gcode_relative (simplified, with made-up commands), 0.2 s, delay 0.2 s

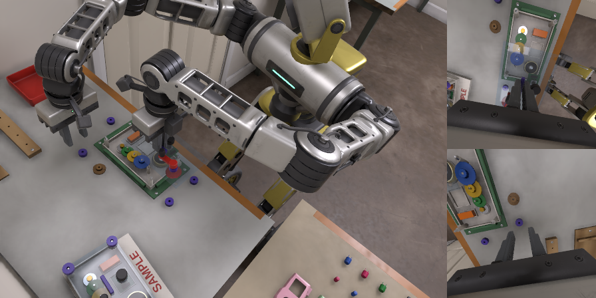R 549 -205 71, 0 1 -100, 99 16 0, 29. L 426 -57 114, -1 1 -100, -99 -15 0, 6. Base. Camera 719 316 737, -51 -36 -78, -74 65 18

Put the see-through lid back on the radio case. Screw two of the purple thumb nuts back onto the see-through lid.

T1 G91 G1 X1.8 Y-1.8 Z-9.3
T2 G91 G1 X3.6 Y-21.4 Z-17.7 A0.0 B0.0 C0.0 S0.1
